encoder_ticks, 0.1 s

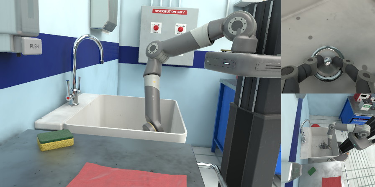R joints 48 104 24 97 42 -75 88, 474 -226 30, 36 -51 -79, -82 -58 0, 19, tips 0 -22 175, 30 123 159, 0 20 178, -30 123 159. Torso joints 888. Camera 697 800 620, -27 -94 -21, -96 26 6
2590,3227,2319,3147,2527,1191,3044,19,0,-22,175,30,123,159,0,20,178,-30,123,159,888

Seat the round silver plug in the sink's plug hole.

2595,3211,2321,3168,2531,1185,3046,40,0,-36,175,30,125,157,0,33,178,-30,125,157,888
